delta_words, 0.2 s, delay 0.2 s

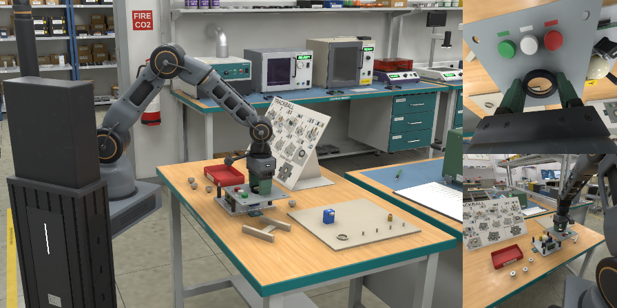R 90 561 1436, 0 100 1, -40 0 92, 57. Base. Camera 666, 0 30 95, 100 0 0

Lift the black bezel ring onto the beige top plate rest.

R right 25 down 26 near 82 tipaway 0 close 8 B500500500
